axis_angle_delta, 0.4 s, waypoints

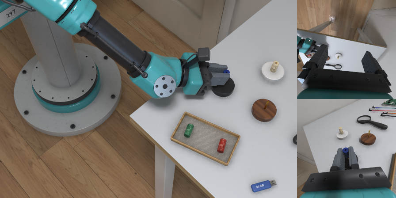R 791 63 61, 57 77 -29, 80 -60 0, 15. L 618 229 259, 0 0 -100, 0 100 0, 94. Camera 1061 -448 860, -38 36 -86, 71 71 -2

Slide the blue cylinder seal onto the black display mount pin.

right position: 0.0 -0.1 -1.0; rotation: -0.66 0.68 0.33 0.8; gripper: 0.0
